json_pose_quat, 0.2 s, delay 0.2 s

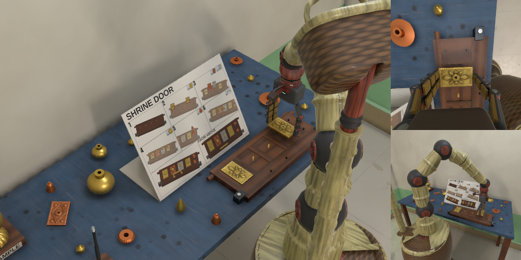R 309 -402 70, 0 1 -100, -98 22 0, 89. Base. Camera -198 1003 1422, 38 -62 -69, -85 -52 1
{"arm": {"position": [0.309, -0.402, 0.070], "rotation": [0.003, -0.625, 0.781, 0.005], "gripper": 0.089}, "base": [0.000, 0.000, 0.000]}

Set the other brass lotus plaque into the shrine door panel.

{"arm": {"position": [0.305, -0.401, 0.062], "rotation": [0.008, -0.628, 0.778, 0.014], "gripper": 0.080}}
